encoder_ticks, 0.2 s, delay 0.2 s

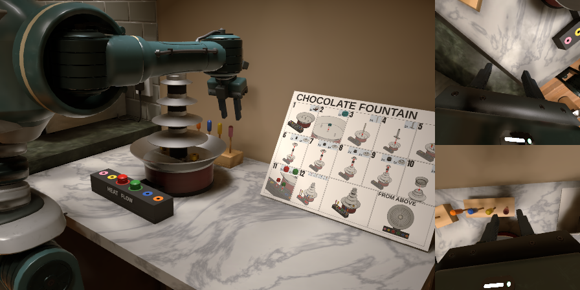R joints 88 10 -93 53 -99 72 34, 650 -67 167, 28 4 -96, 18 -98 1, 38. L joints 121 64 -123 116 -79 75 -13, 409 280 212, 4 -8 -100, -87 -50 1, 64. Torso joints 506. Base. Camera -318 -813 487, 73 60 -32, 64 -77 1
3048,2164,988,2649,920,2872,2437,38,3424,2774,644,3367,1152,2903,1901,64,506,0,0,2048

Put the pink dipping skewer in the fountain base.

3037,2160,986,2641,916,2857,2431,24,3423,2774,644,3366,1152,2903,1901,64,506,0,0,2048
